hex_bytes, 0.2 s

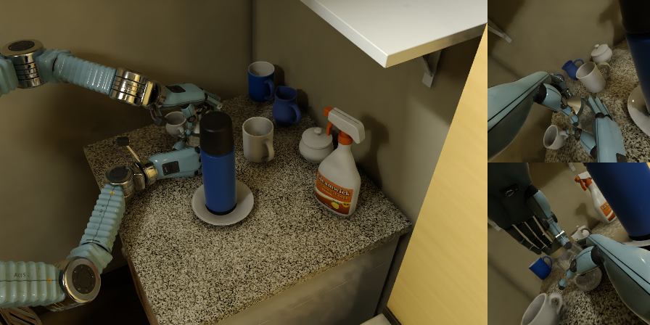R -131 897 1004, 9 17 98, 99 -7 -8, 59, tips 16 53 129, 25 128 127, 6 129 127, -11 133 122, -27 135 107. L -123 838 981, -1 100 0, -75 -1 -66, 54, tips 17 -55 128, 25 -125 128, 6 -126 127, -12 -120 122, -28 -123 106. Camera 956, -1 70 71, 100 1 0

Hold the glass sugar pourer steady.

8017F98068018008009838008008008008008008008008008008008008008008007F37FF80D7F17FFC5CA3E800800800800800800800800800800800800800800800
